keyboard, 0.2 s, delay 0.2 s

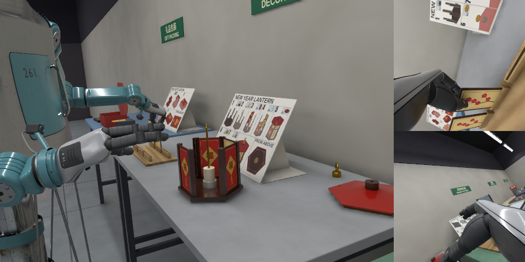R -105 120 546, 76 13 64, 62 -43 -66, 96, tips 15 -12 123, 21 106 124, 4 106 125. L -202 243 1456, -17 80 57, -91 9 -41, 1, tips 15 -38 125, 21 -54 126, 4 -55 126. Base. Camera 385, -1 19 98, 100 7 0

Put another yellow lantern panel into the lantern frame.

L> r15 x1
